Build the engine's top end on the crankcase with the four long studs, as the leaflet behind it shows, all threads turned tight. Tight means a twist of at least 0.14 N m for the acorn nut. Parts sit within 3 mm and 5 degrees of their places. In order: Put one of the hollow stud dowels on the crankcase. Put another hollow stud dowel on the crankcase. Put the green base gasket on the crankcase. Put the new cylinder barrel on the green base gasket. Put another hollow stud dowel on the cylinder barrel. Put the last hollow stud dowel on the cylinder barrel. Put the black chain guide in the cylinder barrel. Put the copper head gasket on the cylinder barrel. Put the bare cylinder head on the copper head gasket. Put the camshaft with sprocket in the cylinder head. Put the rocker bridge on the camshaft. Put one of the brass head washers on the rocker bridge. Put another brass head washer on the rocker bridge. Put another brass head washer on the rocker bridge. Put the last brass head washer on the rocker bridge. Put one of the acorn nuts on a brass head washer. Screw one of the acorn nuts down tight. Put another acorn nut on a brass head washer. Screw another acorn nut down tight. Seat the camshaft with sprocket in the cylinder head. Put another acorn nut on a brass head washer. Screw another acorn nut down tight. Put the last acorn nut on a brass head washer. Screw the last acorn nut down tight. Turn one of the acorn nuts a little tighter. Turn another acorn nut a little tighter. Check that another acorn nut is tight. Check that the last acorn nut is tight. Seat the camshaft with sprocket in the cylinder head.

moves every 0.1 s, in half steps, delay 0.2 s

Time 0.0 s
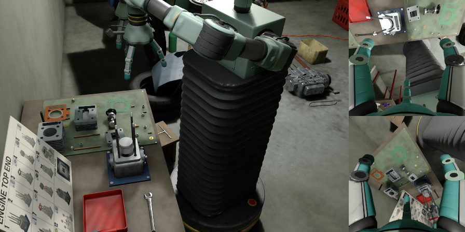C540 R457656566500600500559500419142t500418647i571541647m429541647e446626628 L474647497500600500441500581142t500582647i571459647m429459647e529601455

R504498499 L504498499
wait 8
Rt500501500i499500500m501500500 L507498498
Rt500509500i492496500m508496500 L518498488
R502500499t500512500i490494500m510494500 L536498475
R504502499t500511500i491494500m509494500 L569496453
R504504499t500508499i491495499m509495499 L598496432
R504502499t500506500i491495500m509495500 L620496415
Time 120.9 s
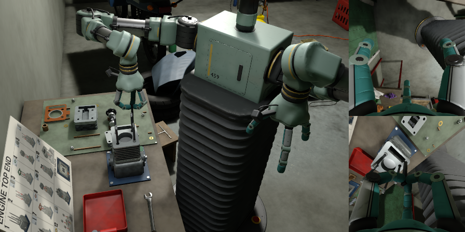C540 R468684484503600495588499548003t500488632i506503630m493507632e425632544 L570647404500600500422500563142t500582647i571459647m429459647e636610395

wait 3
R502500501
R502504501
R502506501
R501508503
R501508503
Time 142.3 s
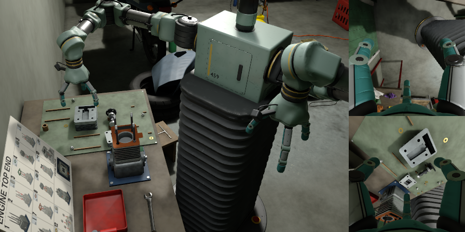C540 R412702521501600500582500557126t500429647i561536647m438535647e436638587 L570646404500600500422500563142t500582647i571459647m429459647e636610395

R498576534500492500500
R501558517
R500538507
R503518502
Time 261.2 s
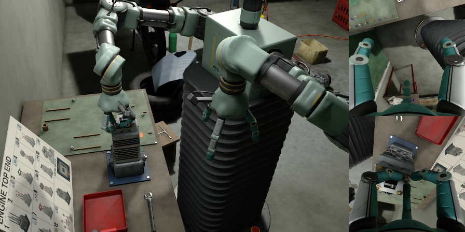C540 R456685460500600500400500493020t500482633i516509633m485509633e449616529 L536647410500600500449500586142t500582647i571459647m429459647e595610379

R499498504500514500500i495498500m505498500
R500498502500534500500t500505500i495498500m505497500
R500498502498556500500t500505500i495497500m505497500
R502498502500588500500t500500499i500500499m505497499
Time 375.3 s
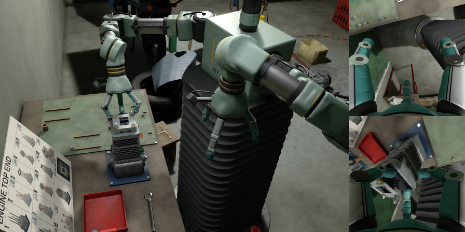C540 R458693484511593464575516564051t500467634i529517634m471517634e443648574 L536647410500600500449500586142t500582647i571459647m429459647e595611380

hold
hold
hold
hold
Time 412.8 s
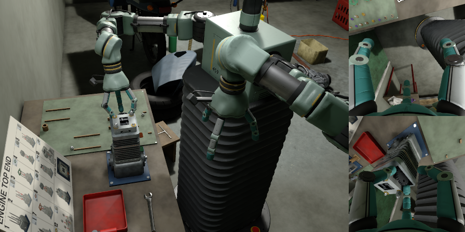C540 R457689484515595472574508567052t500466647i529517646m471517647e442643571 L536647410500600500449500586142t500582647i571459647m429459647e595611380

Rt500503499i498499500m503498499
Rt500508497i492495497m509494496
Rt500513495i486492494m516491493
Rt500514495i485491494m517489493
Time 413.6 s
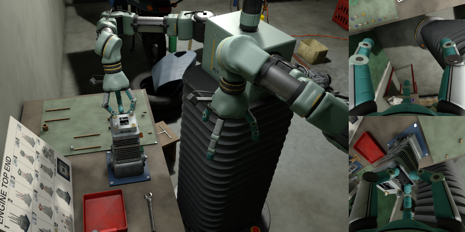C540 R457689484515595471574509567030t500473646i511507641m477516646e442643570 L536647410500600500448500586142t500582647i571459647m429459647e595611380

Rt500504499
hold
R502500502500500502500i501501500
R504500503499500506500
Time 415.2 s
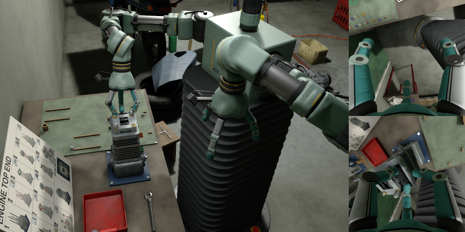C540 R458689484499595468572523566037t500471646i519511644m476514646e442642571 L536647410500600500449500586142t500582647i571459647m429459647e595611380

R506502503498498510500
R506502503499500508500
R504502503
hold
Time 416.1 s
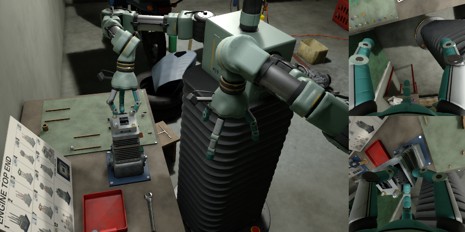C540 R459689485493594466570529565037t500471646i519511644m476514646e442641571 L536647410500600500449500586142t500582647i571459647m429459647e595611380

R502498502t500506498m505494498
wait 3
R502500502t500504499m503496499
R502502502502498498500t500501500m501499500
Rt500499500i501500500m499500500
Rt500498500i502501500m498501500
Rt500497500i504502500m497502500
Rt500496500i505503501m496502500
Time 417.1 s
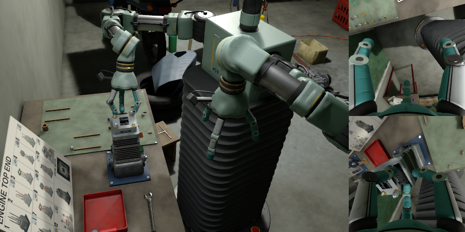C540 R459689485493594466570528566039t500469646i519511644m475515646e442641571 L536647410500600500449500586142t500582647i571459647m429459647e595611380

Rt500495500i508505501m496503500
Rt500495500i508505502m497502500
Rt500499500m498501500
R502496502i504502501
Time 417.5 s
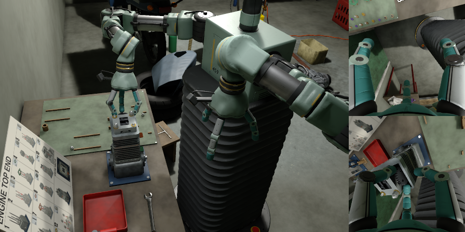C540 R459689485494594467570528566048t500465647i524514645m471517646e442641571 L536647410500600500449500586142t500582647i571459647m429459647e595611380

R501486504
R502472511
R503456519502500500500
R505448527506498499500
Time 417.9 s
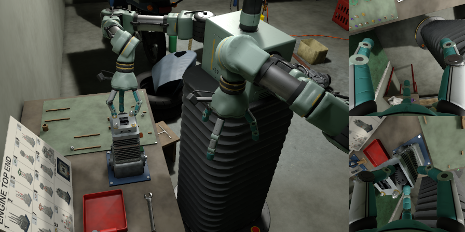C540 R459689485494594467570528566055t500464647i530517646m469518646e442641571 L536647410500600500449500586142t500582647i571459647m429459647e595611380

R510450532518488499500
R516460536531480500500
R522470535539474497500
R522476533542474496500
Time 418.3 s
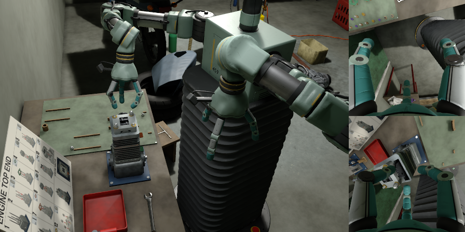C540 R459681489495595471568525569055t500464647i531517646m469518646e443635573 L536646410500600500449500586142t500582647i571459647m429459647e595611380

R519482528535478497500
R514486521525484497500
hold
R504496509506496499500
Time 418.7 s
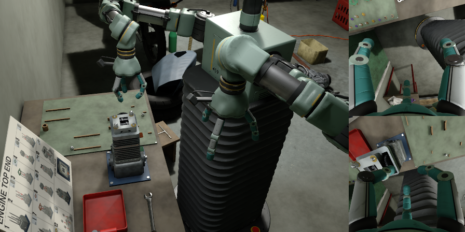C540 R463677495499600494556506582055t500464647i531517646m469518646e443624566 L536647410500600500448500586142t500582647i571459647m429459647e595611380

R501498504
hold
hold
hold
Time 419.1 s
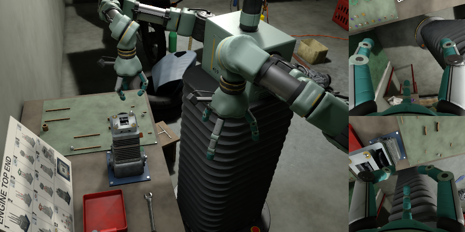C540 R464676497500600500553500585055t500464647i531517646m469518646e443622564 L536647410500600500449500586142t500582647i571459647m429459647e595611380

Rt500498501i503502501m497501501
Rt500487503i512507503m488507503
Rt500471504i526515504m474515504
Rt500464500i534520500m466520500
Rt500468497i529517497m471517497
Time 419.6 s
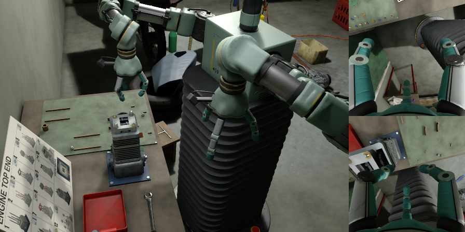C540 R464676497500600500553500585070t500456649i537521648m463521649e443622564 L536647410500600500449500586142t500582647i571459647m429459647e595611380

Rt500480496
hold
hold
hold
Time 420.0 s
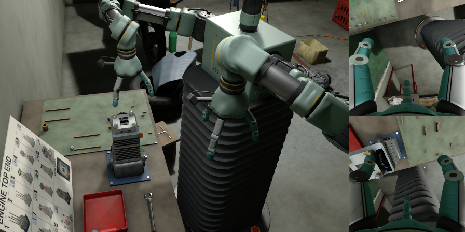C540 R464676497500600500553500585142t500419647i569540647m431540647e443622564 L536647410500600500449500586142t500582647i571459647m429459647e595611380

R502494511t500506500i497498500m503498500
R504492521t500513500i490494500m510494500
R505498536t500512500i490494500
R506508544t500510499i491495499m509495499
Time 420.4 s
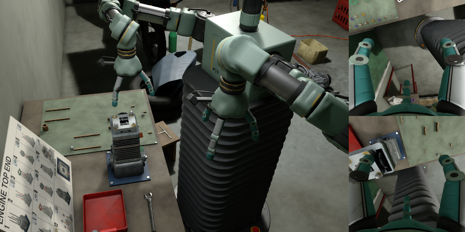C540 R464676498500600500553500585142t500421647i568539647m432539647e443622564 L536647410500600500449500586142t500582647i571459647m429459647e595611380

R505516550t500506499i491495499m509495499
R505522550500498500500t500505500i490495500m509495500
R505526548t500505500i490494500m510494500
R504530545t500506500i489494500m511494500
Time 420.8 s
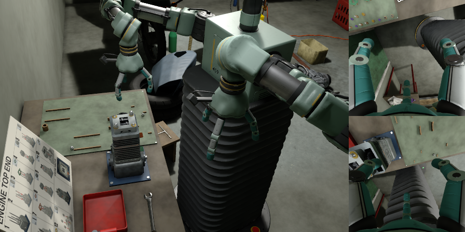C540 R465677505500600500553500585114t500434646i556532646m444532647e444623571 L536647410500600500449500586142t500582647i571459647m429459647e595611380

R504530544500498500500t500508500i490494500m510494500
R504532544t500508500i490494499m510494500
R502532543t500509500i490494495m510494495
R502532541500498500500t500508500i490494491m510494492
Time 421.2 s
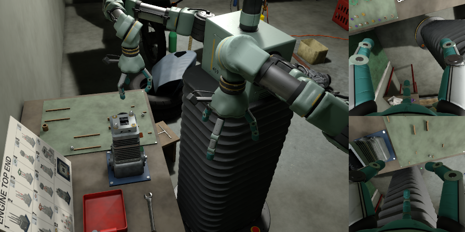C540 R465683513500600500552500586090t500442646i543525647m456525647e445627579 L536647410500600500448500586142t500582647i571459647m429459647e595611380

R502534541t500508500i488493487m511494487
R503536539500498500500t500511496i489494490m511494490
R501536539t500512493i490494495m510494494
R501536537500498500500t500512490i491495499m510495498
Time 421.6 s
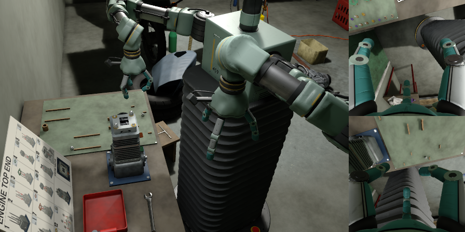C540 R465690520500600500551500586062t500452646i529517636m470517637e446631587 L536647410500600500449500586142t500582647i571459647m429459647e595611380

R499538536500498500500t500512489i495497499m505497499
R502538535t500510493i495497500m505497500
R502538535500498500500t500508497m503498500
R502540535t500506499i498499500
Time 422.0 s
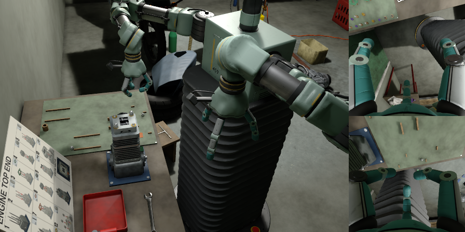C540 R465697527500600500550500587037t500468635i520512633m479512633e448635594 L536647410500600500449500586142t500582647i571459647m429459647e595611380

R502540533500498500500t500505500
R502542533t500505500
R502542531500498500500t500503499i498499499m502499499
R501542529t500504498i495497497m505497497
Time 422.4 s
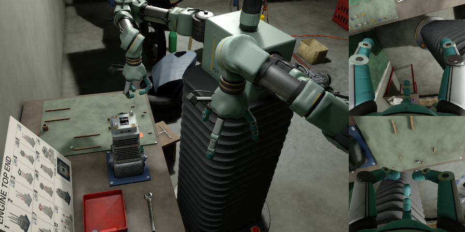C540 R465704533500600500549500587028t500476633i518510633m482510633e451639601 L536647410500600500449500586142t500582647i571459647m429459647e595611380

R503542527500498502500t500501499i498499499m502499499
R503544527t500501501i501501501m499501501
R505546525500498500500t500500501
R506546523500498500500m498501501
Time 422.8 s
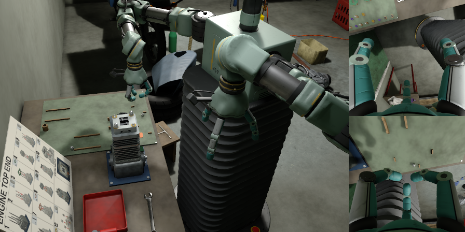C540 R465713538500600500548500588021t500479632i515509631m485509631e454643606 L535646410500600500449500586142t500582647i571459647m429459647e594611380

R508546522500498500500
R509546518
R511548516
R514548513500498500500
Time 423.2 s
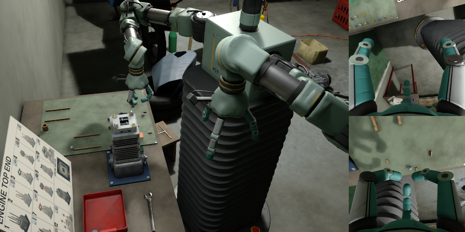C540 R466722542500600500547500588025t500479633i517510633m483510633e457647610 L535646410500600500449500586142t500582647i571459647m429459647e594611380

R518546512
R522542510
R519534508
R513524505
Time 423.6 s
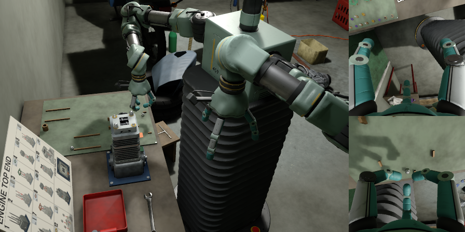C540 R468731545500600500546499589025t500479633i517510633m483510633e458651611 L535646410500600500449500586142t500582647i571459647m429459647e594611380

R506512501
R504506501
hold
hold
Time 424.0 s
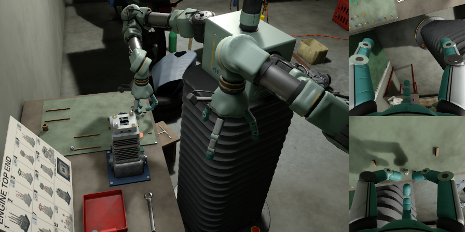C540 R470735545500600500546500589025t500479633i517510633m483510633e459654611 L535646410500600500449500586142t500582647i571459647m429459647e594611380

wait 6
R500508498500496502500e493498493
R500520498500494502500
R500530498
R500534500500496500500
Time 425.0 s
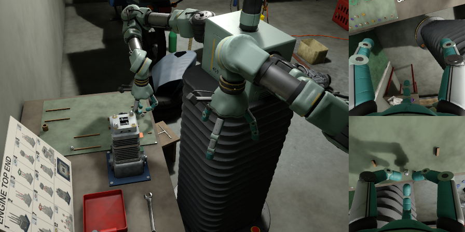C540 R471736545500600500546500589025t500479633i517510633m483510633e458654610 L535646410500600500449500586142t500582647i571459647m429459647e594611380

R500528500
R502518500
R502508500
hold
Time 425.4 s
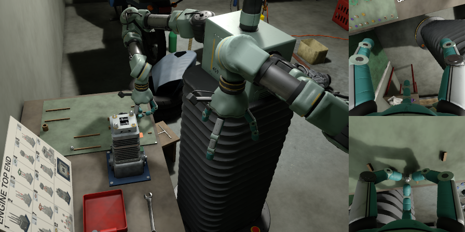C540 R470742545500600500543500590025t500479633i517510633m483510633e458657609 L535647410500600500449500586142t500582647i571459647m429459647e594611380

hold
hold
Rt500505500i496497500m504497500
hold
Rt500505500i496497500m504498500
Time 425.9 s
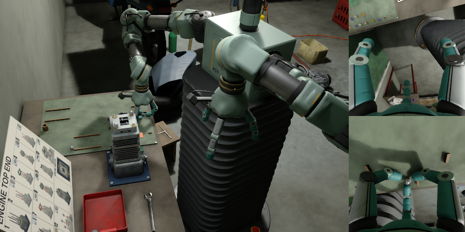C540 R470743545500600500543500590025t500480633i517510633m483510633e458658608 L536647410500600500449500586142t500582647i571459647m429459647e594611380

Rt500504500i495497500m505498500
Rt500504500i495497500m505498500
Rt500504500i495497500m504497500
Rt500500499i499500499m501499499
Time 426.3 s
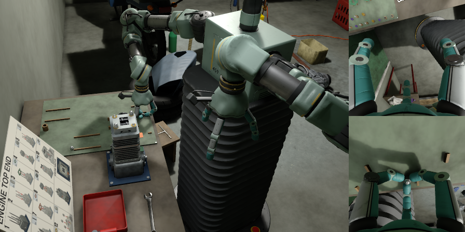C540 R470743545500600500543500590013t500486633i512507633m488507633e458658608 L535647410500600500449500586142t500582647i571459647m429459647e594611380

Rt500502497i495498496m505497496
Rt500505496i491495493m509495493
R502500500t500508495i489494492m511494492
Rt500507496
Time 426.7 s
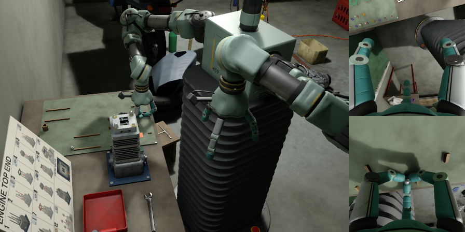C540 R470743545500600500543500590010t500487632i511506632m489506632e458657608 L535647410500600500449500586142t500582647i571459647m429459647e594611380

R502500500
hold
R502500500
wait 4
R502484500
R498466500
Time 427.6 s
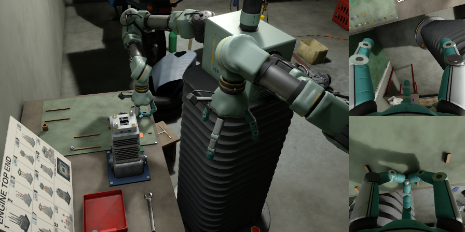C540 R470743545500600500543500590008t500487632i510505632m490506632e458658608 L536646410500600500449500586142t500582647i571459647m429459647e594611380

R484434487500492500500
R473408472500482500500
R479388447500466500500
R496382426500454500500
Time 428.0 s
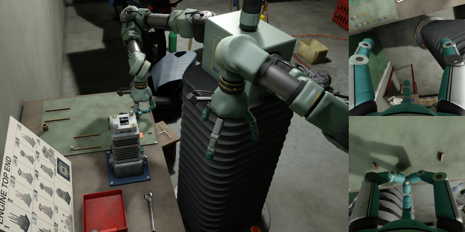C540 R469736543500600500540500591008t500487632i510505632m490506632e457655609 L535646410500600500448500586142t500582647i571459647m429459647e594611380

R520388408500444500500
R537398399500438500500e444442379
R553408394500434500500
R557414393500432500500
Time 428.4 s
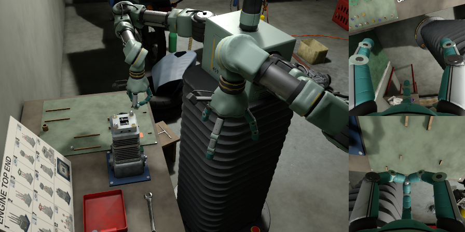C540 R468716530500600500512500599008t500487632i510505632m490506632e451646599 L535646410500600500449500586142t500582647i571459647m429459647e594611380

R562418390500428500500
R560422387500428498500
R553424384500428498500
R541424382500430498500
